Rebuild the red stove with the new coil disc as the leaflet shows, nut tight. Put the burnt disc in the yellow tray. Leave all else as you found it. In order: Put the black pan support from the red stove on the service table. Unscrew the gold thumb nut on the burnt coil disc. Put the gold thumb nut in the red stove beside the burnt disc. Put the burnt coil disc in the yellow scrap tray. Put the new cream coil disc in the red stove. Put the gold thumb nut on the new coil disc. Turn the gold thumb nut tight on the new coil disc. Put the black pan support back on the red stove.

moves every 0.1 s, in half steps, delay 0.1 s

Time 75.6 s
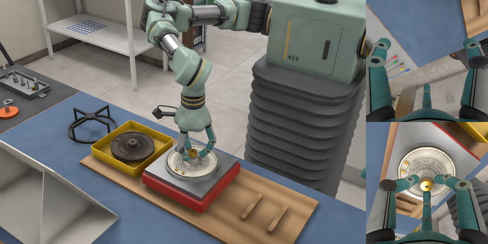C535 R506668460500600500549500587036t500474646i522513646m477513647e483598526 L610636390500600500418500558142t500582647i571459647m429459647e669593425

R502498502500342498500
R500496502500342498500
R499496504500342500500
R499496504498344500500
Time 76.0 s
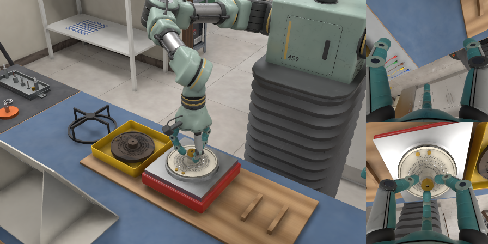C535 R506668460500600501463500593036t500474646i522513646m477513647e485595526 L610636390500600500418500558142t500582647i571459647m429459647e669593425

R499498504498342500500
R499498504500342498500
R500498502500342500500
R500498502500342500500
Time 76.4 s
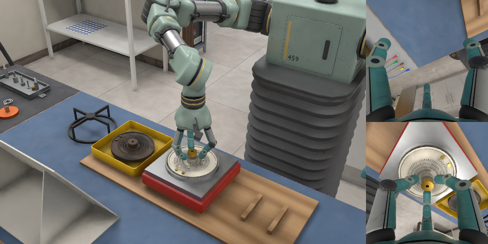C535 R506668460500600500408500540036t500474646i522513646m477513647e485593526 L610636390500600500418500558142t500582647i571459647m429459647e669593425

R502498502500342500500
R501498504500342498500t500504500i497498500m504498500
R499498504500342498500t500510500i496498500m505497500
R499496504500352498500t500507500i496498500
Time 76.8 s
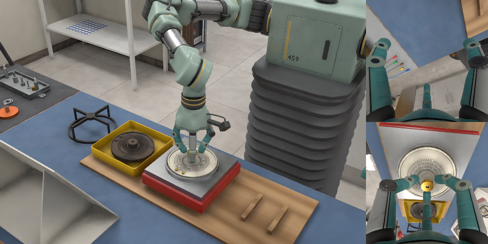C535 R506668460500600500418500443035t500474646i522513646m478513647e486591525 L610636390500600500418500558142t500582647i571459647m429459647e669593425

R500496502498392500500i496498500m505497500
Rt500503500i496498500m504498500
Ri496498500
R499498504500496500500t500503499i497498499m505498498
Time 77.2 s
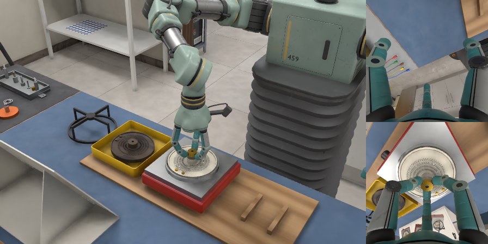C535 R506668460500600500469500405024t500481646i518510646m483510647e486590526 L610636390500600500418500558142t500582647i571459647m429459647e669593425

Rt500506497i493495496m510495495
Rt500510495i489493493m514492492
hold
R501498504500526500500i489494494m513493493
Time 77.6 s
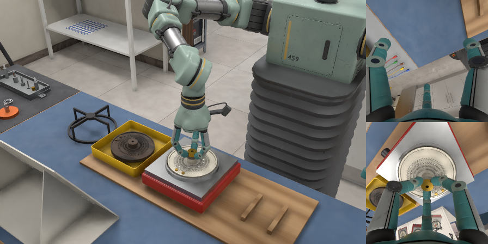C535 R506668460500600500473500404019t500483646i515509646m484509646e486590526 L610636390500600500418500558142t500582647i571459647m429459647e669593425

R501498504500574500500
R501498504500620500500
R502498502500648500500
R502498502500656500500i488494494m513491493
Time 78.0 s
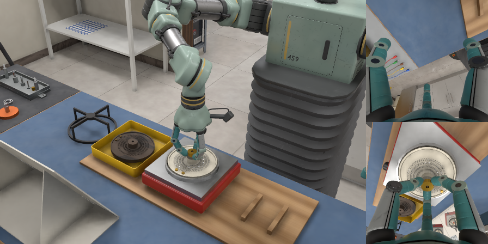C535 R506668460500600500436500423019t500483646i516509646m485509646e486590526 L610636390500600500418500558142t500582647i571459647m429459647e669593425

R500498502500658500500t500511495i486493493m514490492
R499498504500658500500t500513494i484492491m516489490
R499498504500658502500t500513493i483492490m517488489
R499498504500658502500i483492491
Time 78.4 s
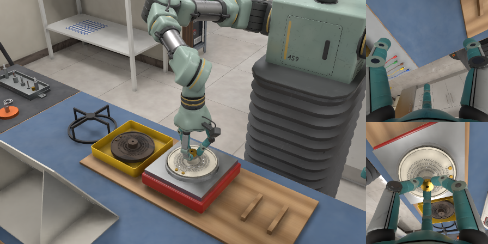C535 R506668460501600500401501490019t500483646i516508646m485509646e485592526 L610636390500600500418500558142t500582647i571459647m429459647e669593425

R501498504500658500500m517489490
R499496504500658500500
R501496504500658500500
R499498504500658500500
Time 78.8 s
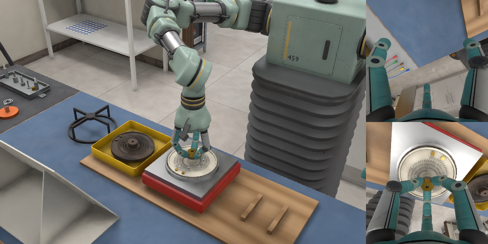C535 R506668460500600500438500579019t500483646i516508645m485509646e485594526 L610636390500600500418500558142t500582647i571459647m429459647e669593425

R501498504500658500500
R501498504500658500500
R501496504502658500500
R501498504502658500500
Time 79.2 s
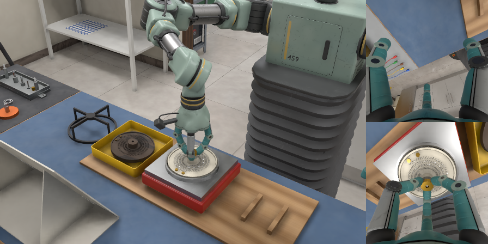C535 R506668460501600500523500597019t500483646i516508645m485509646e484597526 L610636390500600500418500558142t500582647i571459647m429459647e669593425

R501498504500660500500
R501498504500660502500
R501498504500658502500
R501498504500658500500t500514493i483494491m516489490
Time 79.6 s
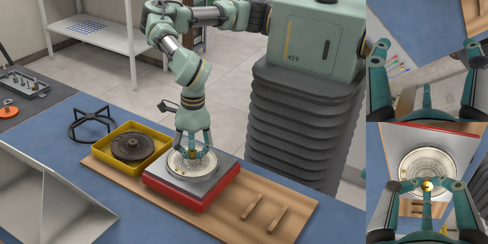C535 R506668460500600500591500542019t500483646i516508645m485508646e483600527 L610636390500600500418500558142t500582647i571459647m429459647e669593425

R501498504500658500500
R501498504500658500500
R501498504500658500500
R502498502500658500500
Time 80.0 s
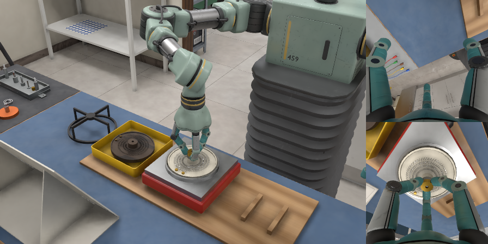C535 R506668460500600500594500466019t500483646i515509645m484508646e482604527 L610636390500600500418500558142t500582647i571459647m429459647e669593425

R502496502500658500500
R502498502500630500500t500507497i492496496m509494495
R502498502500582500500t500499500i500499500m501500500
R502498502500510500500t500498500i501501500m499501500
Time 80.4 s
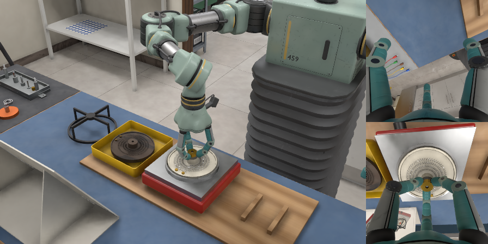C535 R506668460500600500528500404019t500483646i515509645m484508646e482608526 L610636390500600500418500558142t500582647i571459647m429459647e669593425

R501498504500436500500t500497500i502502500m498501500
R499498504500380500500t500497500i503502500m497501500
R499498504500352500500t500494500i505503500m495503500
R500496502500344498500i505502501m495504500
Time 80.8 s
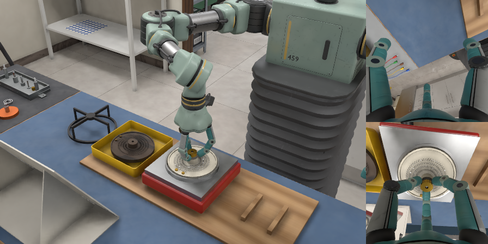C535 R506668460500600500558500418026t500479646i517511645m481510647e482607526 L610636390500600500418500558142t500582647i571459647m429459647e669593425

R500496502500342498500i504502501m497503500
R500496502498342498500t500498501i503501501
R499498504498342500500
R499498504498342500500
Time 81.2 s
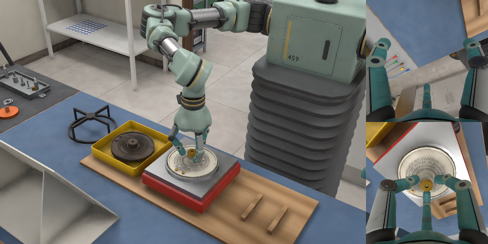C535 R506668460500600501600500494036t500474646i522513646m477513647e483603526 L610636390500600500418500558142t500582647i571459647m429459647e669593425

R499498504500342500500
R502498502500342500500
R502496502500342500500
R502496502498342500500
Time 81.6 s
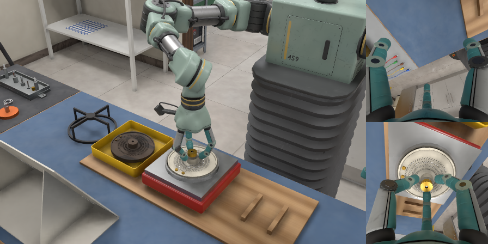C535 R506668460500600500567500574036t500474647i522513647m477513647e483599526 L610636390500600500418500558142t500582647i571459647m429459647e669593425

R499496504500342500500
R499498504500342500500
R499498504500342500500
R500498502500344498500
